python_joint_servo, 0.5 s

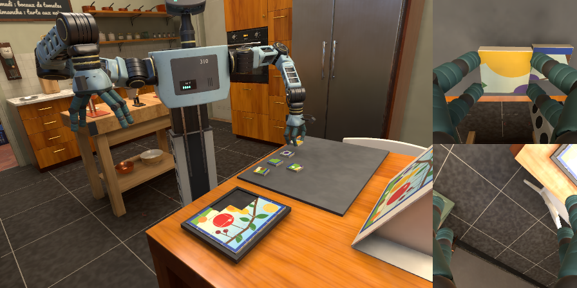R joints 125 68 -109 98 -75 102 144, 451 -361 366, 0 0 -100, 43 91 0, 112, tips 19 -66 131, 19 66 131, -19 66 131, -19 -66 131. L joints 80 118 -120 133 -115 60 -45, 211 423 70, 0 0 -100, 40 -92 0, 45, tips 19 31 130, 19 -30 131, -19 -30 131, -19 31 131. Torso joints 743. Base. Camera 1146 -302 526, -88 31 -36, 36 93 -9
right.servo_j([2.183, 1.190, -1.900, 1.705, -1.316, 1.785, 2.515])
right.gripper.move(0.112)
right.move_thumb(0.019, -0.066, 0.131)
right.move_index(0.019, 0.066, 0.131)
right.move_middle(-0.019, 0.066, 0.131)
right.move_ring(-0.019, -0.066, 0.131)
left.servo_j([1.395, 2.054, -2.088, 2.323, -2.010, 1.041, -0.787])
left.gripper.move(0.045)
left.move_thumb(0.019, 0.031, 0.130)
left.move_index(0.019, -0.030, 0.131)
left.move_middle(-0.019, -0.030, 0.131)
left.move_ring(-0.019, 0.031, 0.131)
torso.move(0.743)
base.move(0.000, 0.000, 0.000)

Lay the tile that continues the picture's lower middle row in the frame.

right.servo_j([2.184, 1.193, -1.899, 1.708, -1.316, 1.786, 2.516])
left.servo_j([1.420, 1.425, -2.028, 2.289, -2.013, 1.145, -0.653])
left.gripper.move(0.030)
left.move_thumb(0.019, 0.023, 0.129)
left.move_index(0.019, -0.018, 0.128)
left.move_middle(-0.019, -0.018, 0.128)
left.move_ring(-0.019, 0.018, 0.128)
